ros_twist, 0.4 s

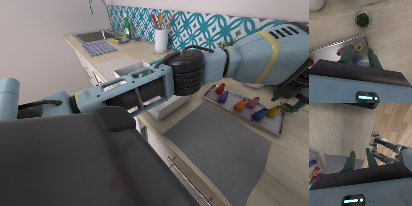R 371 -212 1058, 0 -1 -100, -93 -37 0, 32. L 705 -46 980, 39 -18 -90, -42 -91 0, 46. Base. Head 49 46. Camera 188 61 1243, 45 53 -72, 76 -65 0

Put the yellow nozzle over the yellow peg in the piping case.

right_twist: {linear: {x: 0.000, y: 0.000, z: 0.000}, angular: {x: 0.00, y: 0.00, z: 0.00}}
right_gripper: {position: 0.032}
left_twist: {linear: {x: 0.014, y: -0.001, z: -0.104}, angular: {x: 0.00, y: 0.00, z: 0.00}}
left_gripper: {position: 0.046}
cmd_vel: {linear: {x: 0.000, y: 0.000}, angular: {z: 0.000}}
head: {pan: 0.00, tilt: 0.00}
